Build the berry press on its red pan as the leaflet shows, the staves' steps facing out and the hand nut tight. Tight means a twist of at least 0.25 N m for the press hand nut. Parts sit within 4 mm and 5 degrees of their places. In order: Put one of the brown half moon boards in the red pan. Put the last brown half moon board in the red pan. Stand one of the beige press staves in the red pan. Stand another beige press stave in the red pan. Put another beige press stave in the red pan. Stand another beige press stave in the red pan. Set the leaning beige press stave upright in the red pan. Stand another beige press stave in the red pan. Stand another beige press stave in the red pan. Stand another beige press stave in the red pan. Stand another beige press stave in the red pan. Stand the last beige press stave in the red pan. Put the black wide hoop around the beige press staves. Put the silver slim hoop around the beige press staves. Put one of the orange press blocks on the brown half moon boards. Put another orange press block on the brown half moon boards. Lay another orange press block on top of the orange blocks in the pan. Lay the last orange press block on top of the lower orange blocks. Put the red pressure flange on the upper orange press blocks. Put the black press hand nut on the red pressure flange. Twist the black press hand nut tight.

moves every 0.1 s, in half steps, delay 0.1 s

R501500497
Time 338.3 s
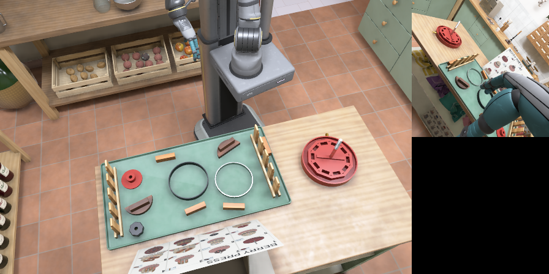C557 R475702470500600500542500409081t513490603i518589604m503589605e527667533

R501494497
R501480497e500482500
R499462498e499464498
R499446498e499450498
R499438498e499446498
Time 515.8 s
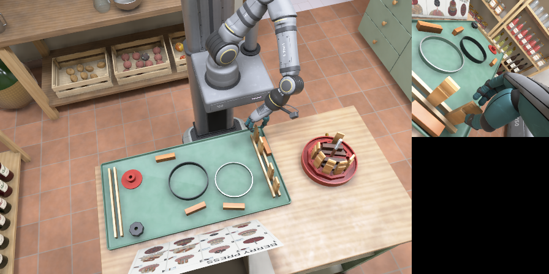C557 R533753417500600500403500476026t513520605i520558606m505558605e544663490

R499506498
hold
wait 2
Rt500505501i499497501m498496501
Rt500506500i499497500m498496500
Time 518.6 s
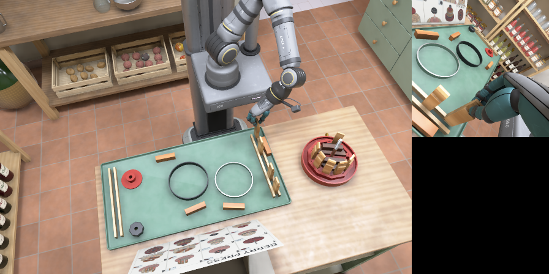C557 R533744417500600500403500475004t513533605i518549606m504549605e539660493

hold
hold
R506490498500496500500
R516482496500488500500
R532478494500478500500
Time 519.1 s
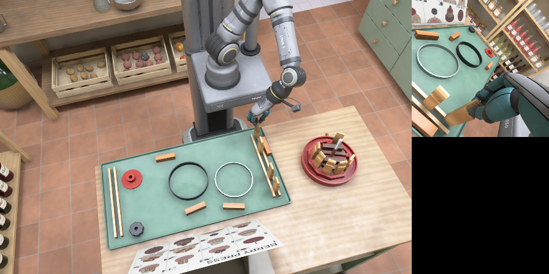C557 R533743417500600500403500474004t513533605i518549606m504549605e539660493

R547478493500468500500
R557482491500462500500
R562486489500458500500e487492505
R565490490500456500500e488492502
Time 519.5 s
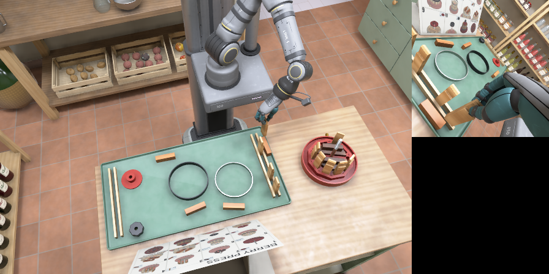C557 R541739416500600500409500458004t513533605i518549606m504549605e537659495

R565492490500454500500
R567492489500452500500
R567492489500452500500
R569492489500452500500
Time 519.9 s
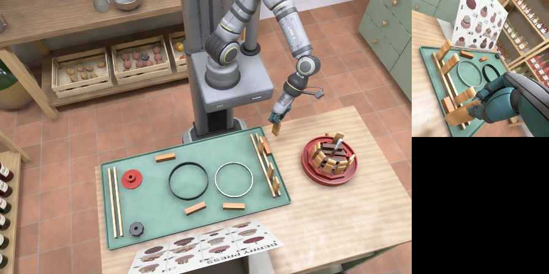C557 R552738414499600500423500436004t513533605i518549606m504549605e535658495

R567494489500454500500
R567494489499454498500
R567494489499452498500
R567494489499452498500
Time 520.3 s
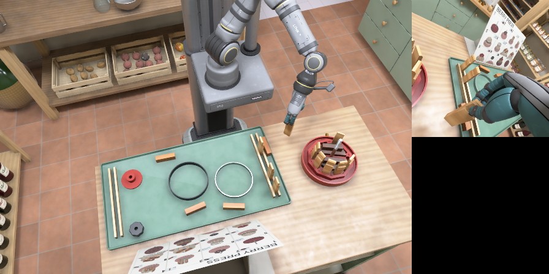C557 R563737413499600500443499418004t513533605i518549606m504549605e535658494

R567494489499452498500
R567494489499454498500
R567492489499454498500
R567494489500454500500
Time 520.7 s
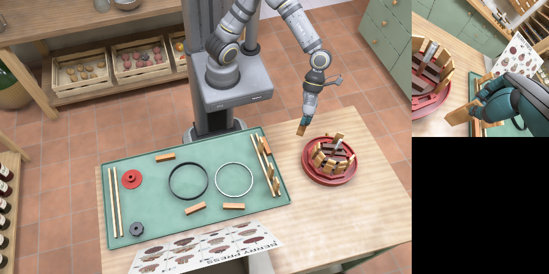C557 R575736411500600499467499406004t513533605i518549606m504549605e535657493

R566494488500452500500
R564494488499454498500
R562496489499456498500
R560498490499456498500
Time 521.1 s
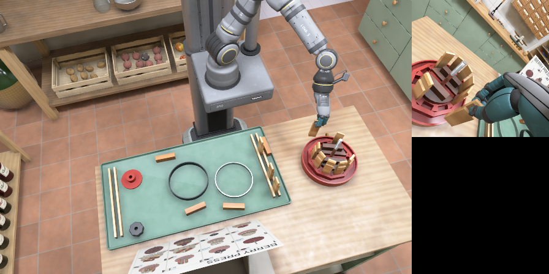C557 R586736410500600499493499400004t513533605i518549606m504549605e536657489

R558502490499458498500
R550514491499464498500
R538528492499472498500
R523540493
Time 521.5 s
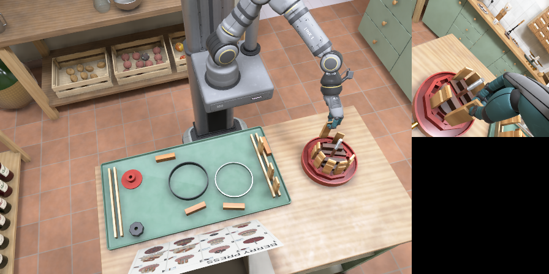C557 R595737409500600499515499401004t513533605i518549606m504549605e537658486

R510542492
R502530495
hold
hold
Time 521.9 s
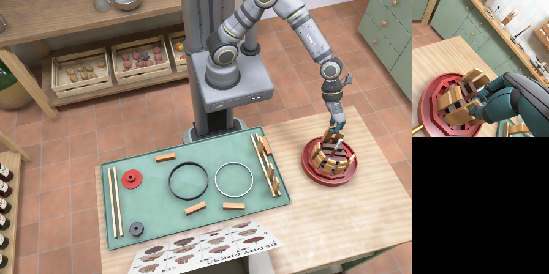C557 R598743408500600499520498402004t513533605i518549606m504549605e541660484

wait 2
R499502496
R500506494501502502500
R500510494
R499512496
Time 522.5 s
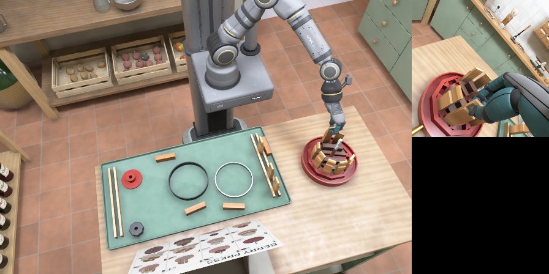C557 R598744407501600499520498402004t513533605i518549606m504549605e542660484

R497510499
hold
hold
hold
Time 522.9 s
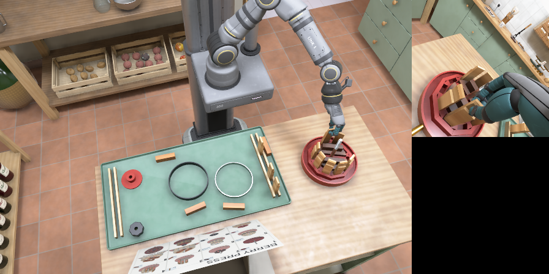C557 R598745407500600499519499402004t513533605i518549606m504549605e543661484

hold
R499502498500502500500
R499506498
R499514498
R497522499
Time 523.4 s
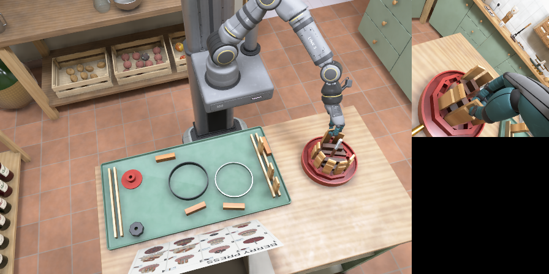C557 R598746407500600499519499402004t513533605i518549606m504549605e543662484

R497528497
R497530497
hold
R497512499
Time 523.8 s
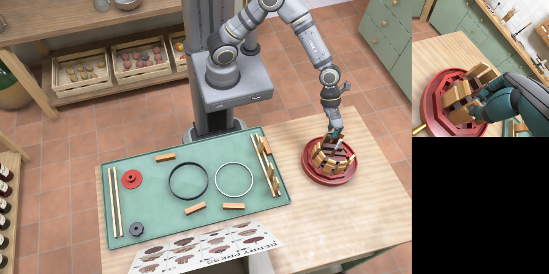C557 R598751407500600499519499402004t513533605i518549606m504549605e545663484

hold
hold
Rt499503499i500495498m500496498
Rt500501500i500498500m500499500
Rt500500499i500501500m500501500
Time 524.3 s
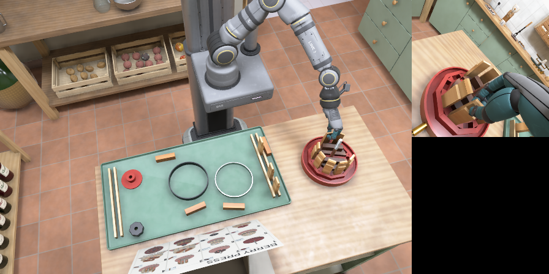C557 R598751407500600499519499402004t513533605i518549605m504549605e546664483

Rt500500499i500502500m500502500
Rt500499500i500503500m500502500
R497496499t500498500i499503500m500503500
R497482499t500493500i500505500m500506500
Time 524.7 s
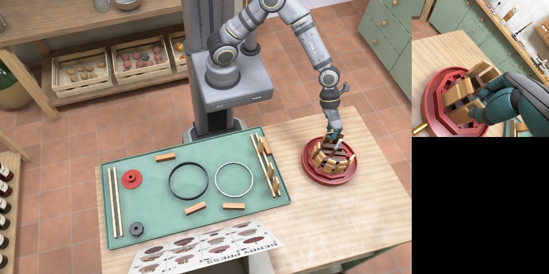C557 R598752407500600499519499402008t512531604i518551606m504550605e546664483

R497464499t500490500i501507500m501508500
R489446498499492498500i502505500m501505500
R476436499500484500500m501502500
R460440496500472500500
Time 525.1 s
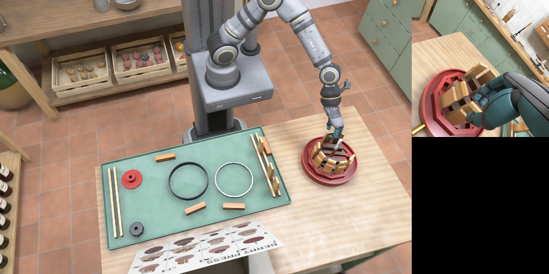C557 R597747407500600499520499402023t512522605i519558606m504558605e544662484

R447452495502462499500
R438464496502456499500
R434470495500452500500
R432474496500450500500
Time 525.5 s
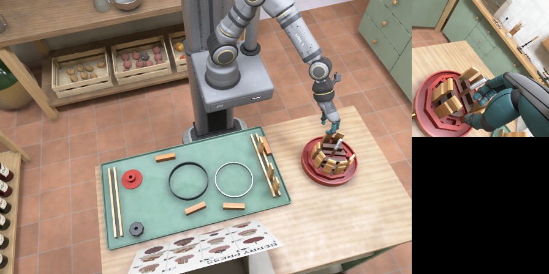C557 R590739407501600499537499407025t512520605i520558606m505558605e530654480

R432478496500450500500
R432482496502450499500
R432484496501450502500
R434488495501450502500
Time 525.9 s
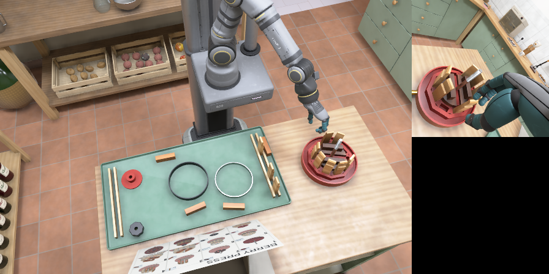C557 R579735406501600499562499421025t512520605i520558606m505558605e514649475

R434492495500450500500
R434496495500450500500
R434500495499450498500
R434504495500448500500
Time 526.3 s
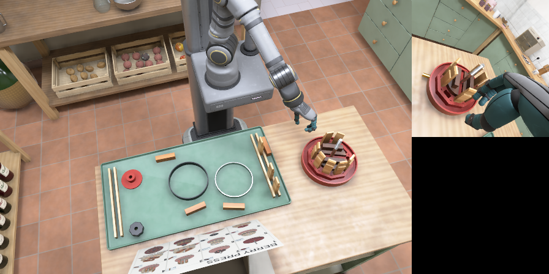C557 R568734406500600500581500441025t512520605i520558606m505558605e506648475

R436506495499448498500
R436510495500448500500
R434514495500450500500
R433520493500450500500
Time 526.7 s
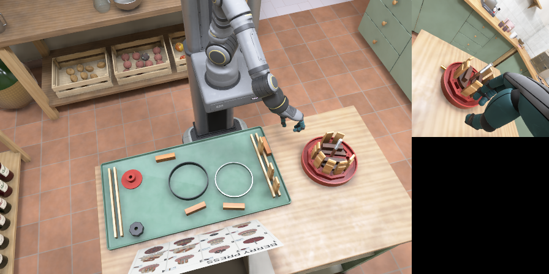C557 R557735405501600500594499466025t512520605i520558606m505558605e506648474

R434524495500450500500
R433528493500450500500e555516460
R434532495500452500500e555522453
R436534495500452500500e553526448
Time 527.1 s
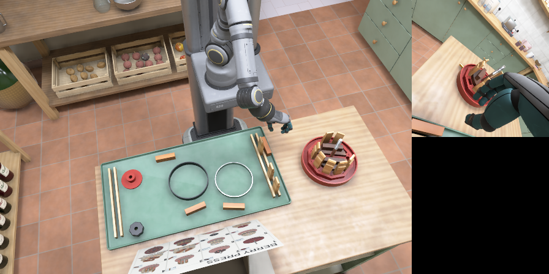C557 R547738405501600500600499494025t512520605i520558606m505558605e512650469

R441540497500456500500e545528444
R454552496501466502500
R470562499501478502500
R485562499
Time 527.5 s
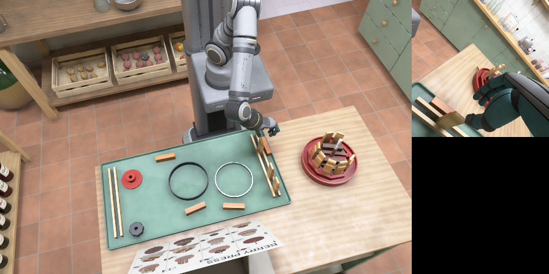C557 R537745404501600500598499519025t512520605i520558606m505558605e520654460

R494554500
R497536499
hold
hold
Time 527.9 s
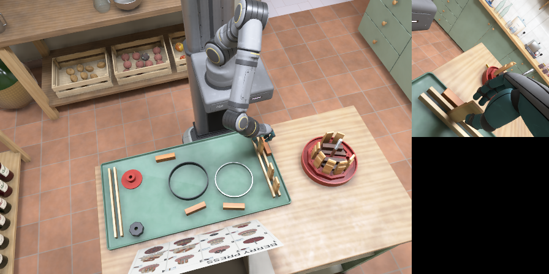C557 R535754404500600500597500524025t512520605i520558606m505558605e524658454

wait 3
R500500500
hold
hold
R500500500t500506500i499497500m498496500
hold
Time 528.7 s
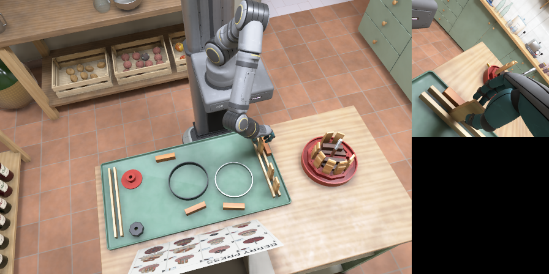C557 R535755404500600500597500523025t512521605i520558606m505558605e525658453

Rt500506500i499497500
Rt501507500i500497500m500496500
Rt501507499i500497500m500496500
Rt501508499i500496500m500495500
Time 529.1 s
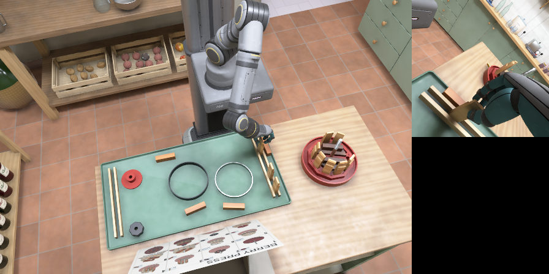C557 R535755404500600500597500523012t513529605i519554606m503553605e525658453

Rt501506499i499496500m500495499
Rt501505499i499495499m501494498
Rt501508498i499494499
Rt501511497i500493498m501495498
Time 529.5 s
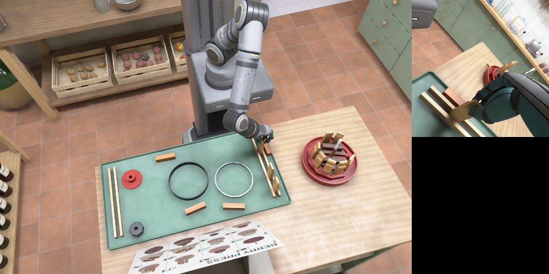C557 R535755404500600500597500523005t514532605i518550606m503549605e525658453

Rt500511497i500493498
Rt500512496
Rt499512496
hold
R499494498
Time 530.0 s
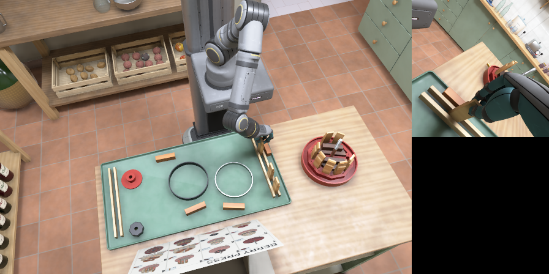C557 R535755404500600500597500523004t513533605i519549606m504549605e525658453

R499482498
R499466498
R500452500
R498448501
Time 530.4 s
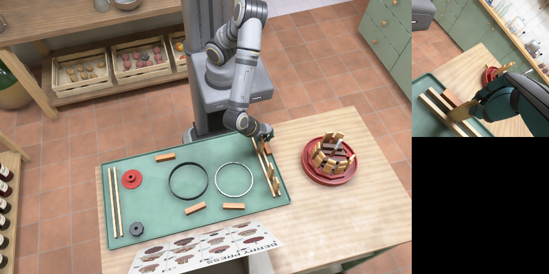C557 R535752404500600500597500523004t513533605i519549606m504549605e524657455

R498450501
R497462499
hold
hold
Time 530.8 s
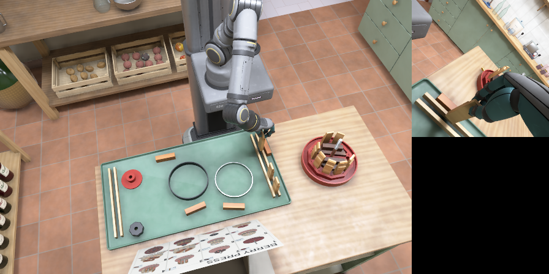C557 R535744404500600500597500523004t513533605i519549606m504549605e520654459

hold
hold
R503482501e500496511
R509464501
R530442506500496500500
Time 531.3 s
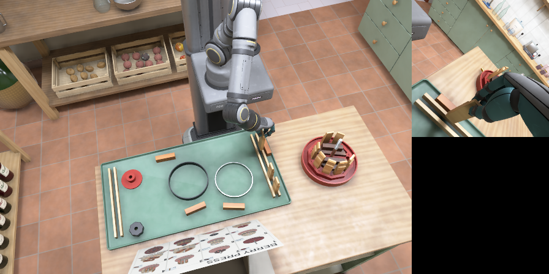C557 R535743404500600500597500523004t513533605i519549606m504549605e520654460

R551428510500494500500
R579426517500492500500
R598432520499490498500
R612440524501490497500
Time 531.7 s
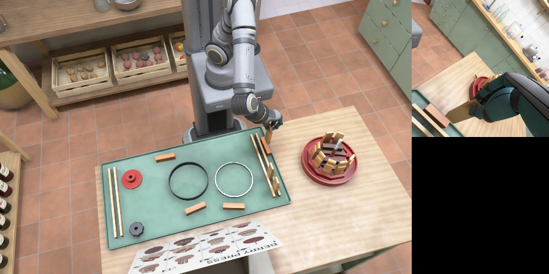C557 R543733406500600500597500526004t513533605i519549606m504549605e516651466

R618446523501488497500
R622448522502488499500
R626450520500488500500
R626452516499488498500e551514498
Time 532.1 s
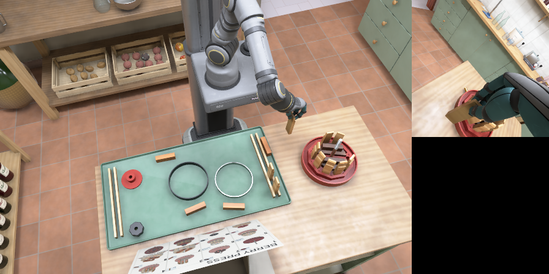C557 R561724409500600500595500532004t513533605i519549606m504549605e517651468

R626452512501488497500
R626452505501488497500
R626450499501488497500
R624450489499488498500
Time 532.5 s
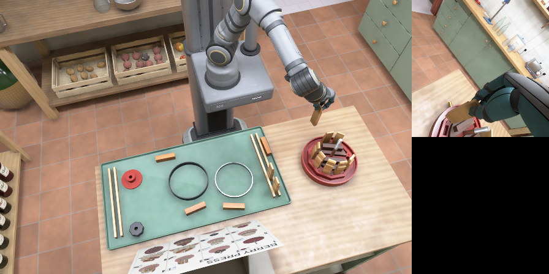C557 R582716411500600501592500538004t513533605i519549606m504549605e526654467

R620452478499488498500
R608460459499488498500
R594472445501490497500
R570510443501492497500
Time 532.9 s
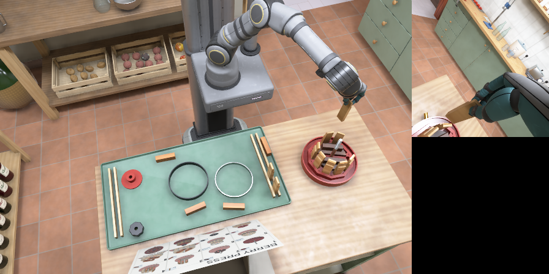C557 R603707409500600500589500545004t513533605i519549606m504549605e538663460

R545556455
R525590469
R512604480
R506604487e520522501
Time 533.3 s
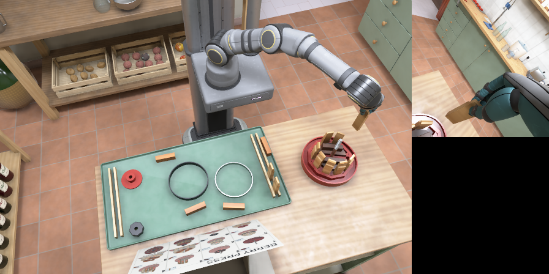C557 R613713401500600501588499548004t513533605i519549606m504549605e545676448

R502604493e521518505
R500598494
R497592497
R495578498
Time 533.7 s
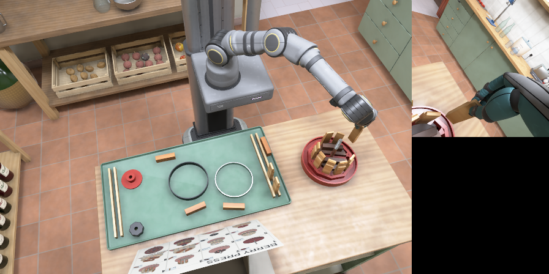C557 R614731400501600501588499548004t513533605i519549606m504549605e548679448

R492564497
R495542498500498500500
hold
hold
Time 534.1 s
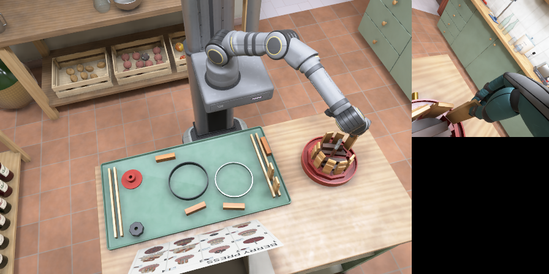C557 R613742399501600501588499548004t513533605i519549606m504549605e549682448

hold
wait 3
R496498500
hold
hold
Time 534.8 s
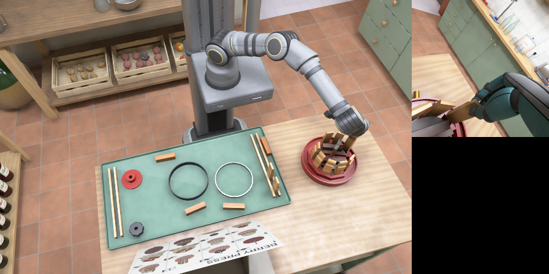C557 R613743399501600501587499549004t513533605i519549606m504549605e549682447

hold
R495502498500502500500
R493506498
R493510498
R496510500
